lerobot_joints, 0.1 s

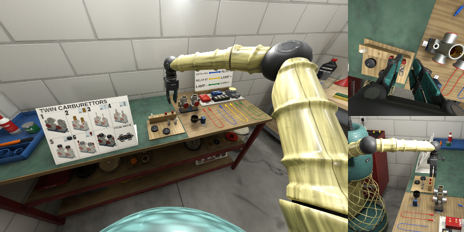R joints 117 14 62 79 120 76 36, 833 58 168, 1 0 -100, 33 -94 0, 28. Torso joints 594. Camera 136 4 591, 77 4 -63, 6 -100 0
{"j1.pos": 116.5, "j2.pos": 13.5, "j3.pos": 62.4, "j4.pos": 78.8, "j5.pos": 119.7, "j6.pos": 76.4, "j7.pos": 36.2, "grip.pos": 25, "t1.pos": 594.1}

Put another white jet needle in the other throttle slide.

{"j1.pos": 116.8, "j2.pos": 11.0, "j3.pos": 63.1, "j4.pos": 80.7, "j5.pos": 120.2, "j6.pos": 75.1, "j7.pos": 40.2, "grip.pos": 25, "t1.pos": 594.2}
